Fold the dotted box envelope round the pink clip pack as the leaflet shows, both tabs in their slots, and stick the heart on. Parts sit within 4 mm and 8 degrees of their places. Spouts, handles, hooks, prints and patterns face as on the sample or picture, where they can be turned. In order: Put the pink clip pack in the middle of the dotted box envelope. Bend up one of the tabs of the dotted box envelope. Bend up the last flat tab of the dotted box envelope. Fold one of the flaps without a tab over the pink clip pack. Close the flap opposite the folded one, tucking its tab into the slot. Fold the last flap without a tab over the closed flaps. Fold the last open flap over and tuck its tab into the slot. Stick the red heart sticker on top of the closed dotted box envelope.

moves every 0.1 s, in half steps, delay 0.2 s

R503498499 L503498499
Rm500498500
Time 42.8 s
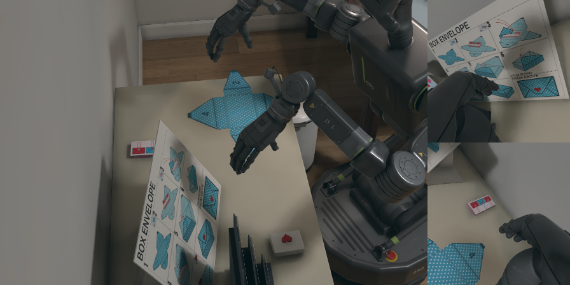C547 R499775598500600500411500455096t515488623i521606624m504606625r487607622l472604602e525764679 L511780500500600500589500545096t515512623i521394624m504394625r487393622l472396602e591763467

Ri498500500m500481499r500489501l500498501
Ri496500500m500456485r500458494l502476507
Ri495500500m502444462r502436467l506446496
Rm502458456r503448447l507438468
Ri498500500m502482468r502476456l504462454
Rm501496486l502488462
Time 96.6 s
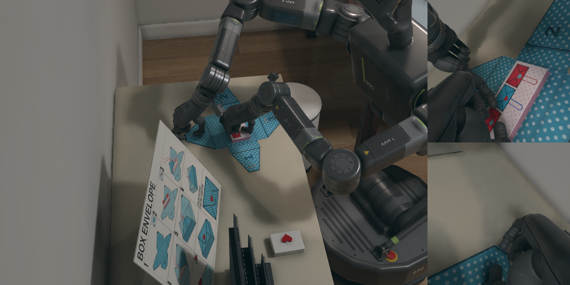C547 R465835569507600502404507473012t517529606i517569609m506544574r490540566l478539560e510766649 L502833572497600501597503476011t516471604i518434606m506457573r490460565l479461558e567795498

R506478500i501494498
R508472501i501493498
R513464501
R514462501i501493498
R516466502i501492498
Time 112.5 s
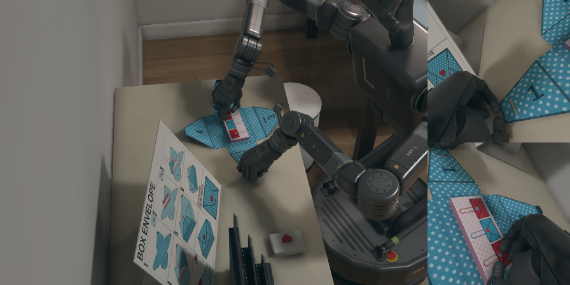C547 R496833590497600497437496423004t517533603i518562605m506543573r491541565l479539559e529772686 L513836531494600499597506525000t517464606i519442608m507457574r490460566l479461560e584786472

L500478506
L499470508
L497462512
L498460516t502500500
L497462518i499500499
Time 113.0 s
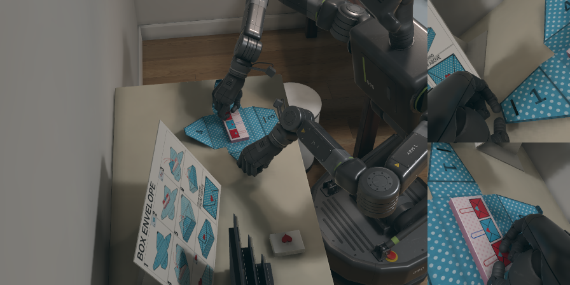C547 R496833590497600497437496423004t517533603i518562605m506543573r491541565l479539559e529772686 L513831532494600499597506525000t517465607i519442608m507457574r490460566l479461560e584784472

L496468520
L496472520
L496474522
L496476522t503500501i500500501
L498478510
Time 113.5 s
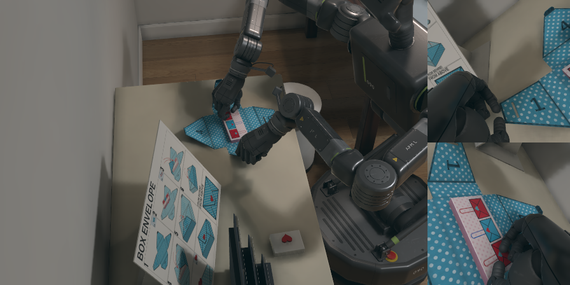C547 R496833590497600497437496423004t517533603i518562605m506543573r491541565l479539559e529772686 L512823536494600499597506525000t517464606i518442608m507457574r490460566l479461560e581780475

L505484493503500499500e507486492
L518502477511500500500
L530522467521502502500t499500500
L540540464529502503500t498500499i500500499
L539546466531502504500
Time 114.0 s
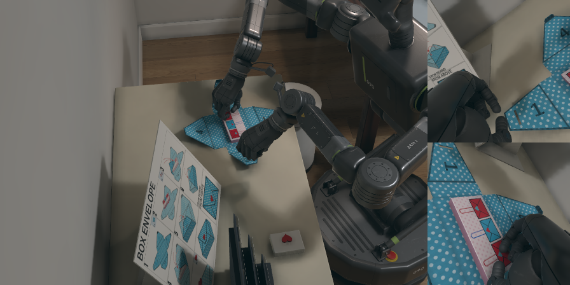C547 R496833590497600497437496423004t517533603i518562605m506543573r491541565l479539559e529772686 L513820535494600503597505525000t520464607i518442609m507457574r490460566l479461560e581778474

L527548481528500505500
L512546496524500505500
L502542507518500503500
L499534508514500503500
L498522506510500502500
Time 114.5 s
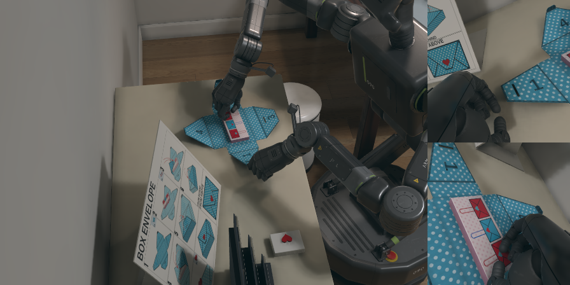C547 R496833590497600497437496423004t517533603i518562605m506543573r491541565l479539559e529772686 L520831532491596526597502525000t518464606i518442608m507457574r490460566l479461560e597790463

hold
hold
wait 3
L499500502
hold
hold
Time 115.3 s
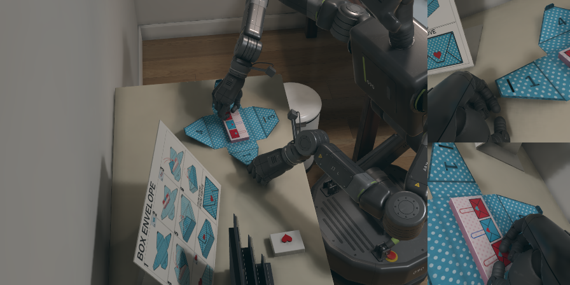C547 R496833590497600497437496423004t517533603i518562605m506543573r491541565l479539559e529772686 L519835533490594531597502525000t518464606i518442608m507457574r490460566l479461560e599795463

hold
L499500508496500500500t499507501i499494500e487492506
L498498516490500498500t499511501i498488500
L500484522483500495500t499515500i498484500
L503472520475500492500t499510500
L502460527469500492500t499507501
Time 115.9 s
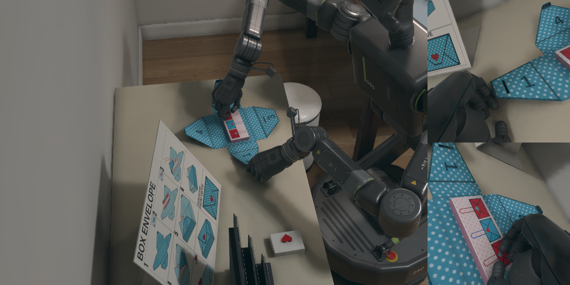C547 R496833590497600497437496423004t517533603i518562605m506543573r491541565l479539559e529772686 L519835535491596527597502525012t517472607i517434608m507457574r490460566l479461560e597794464

L498456532465500491500t500503500
L497458542467498491500
L494466547471500493500t500500499
L494480554481500495500i500501500e444468560
L492492553e459482550
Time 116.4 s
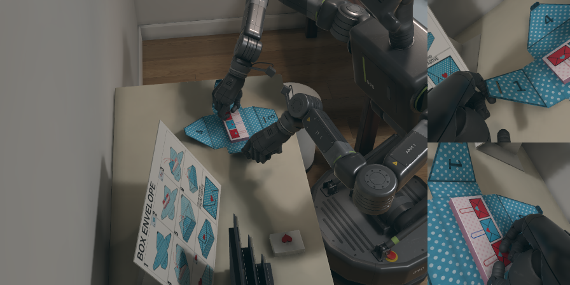C547 R496833590497600497437496423004t517533603i518562605m506543573r491541565l479539559e529772686 L519826541497600502597502525025t517481607i516425608m507457574r490460566l479461560e582784474

L493504551504500500500e473502535
L491510544516500504500
L492518525527502508500
L491520505534504513500
L489526489539504515500
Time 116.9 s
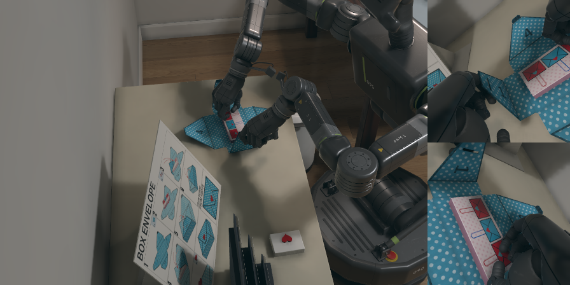C547 R496833590497600497437496423004t517533603i518562605m506543573r491541565l479539559e529772686 L517826554498600502597502525024t517481606i516426608m507457574r490460566l479461560e572781485

L485532483544506513500
L481536484546506509500
L480536486538504506500e549548468
L485518494514502503500e517516489
L492498503488500502500
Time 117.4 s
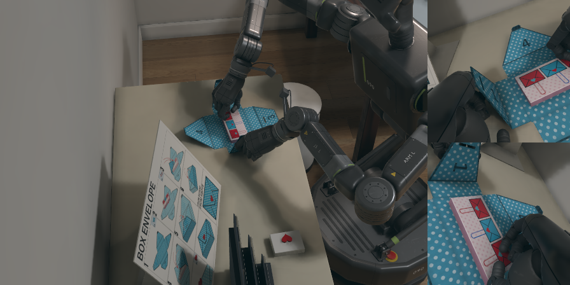C547 R496833590497600497437496423004t517533603i518562605m506543573r491541565l479539559e529772686 L513833553489593536597503522024t517481606i516426608m507457574r490460566l479461560e584796475

L492482514469502503500
L493478519458504507500
L493478519459510512500
L493482517464514514500
L496490511477510508500i500499500
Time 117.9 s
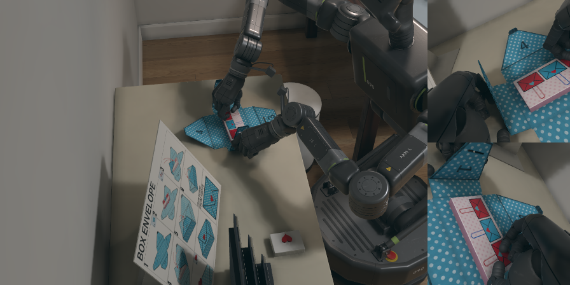C547 R496833590497600497437496423004t517533603i518562605m506543573r491541565l479539559e529772686 L511832554485597521598511519024t516481606i516426607m507457574r490460566l479461560e580793478

hold
hold
Li500498501
hold
L497498501497506507500
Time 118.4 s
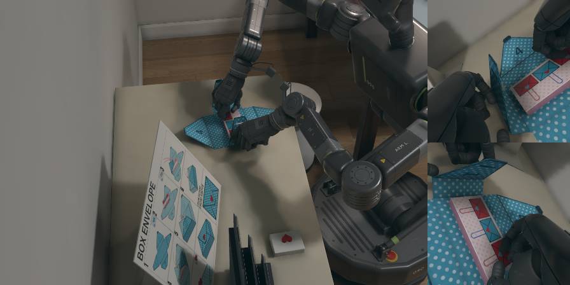C547 R496833590497600497437496423004t517533603i518562605m506543573r491541565l479539559e529772686 L510830556481598508598518511024t516480606i517426607m507457574r490460566l479461560e576789482

L492496503495516519500
L488494502492524527500e515502482
L488494502490526531500e517502479
L490496503491522522500
L497504503493512506500
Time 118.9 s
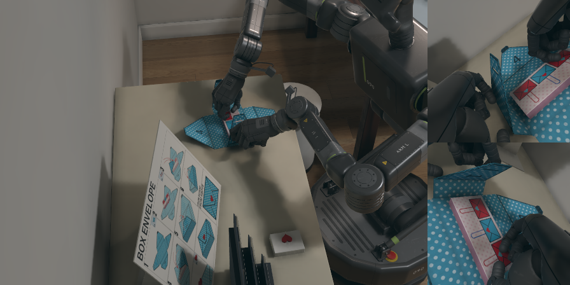C547 R496833590497600497437496423004t517533603i518562605m506543573r491541565l479539559e529772686 L508829556470595507595531499025t516480606i516425608m507457574r490460566l479461560e578790480

L498508499494504493500
L501512498494502487500
L500510500495504490500
L498502506498512499500i499500501
L494492510501524509500
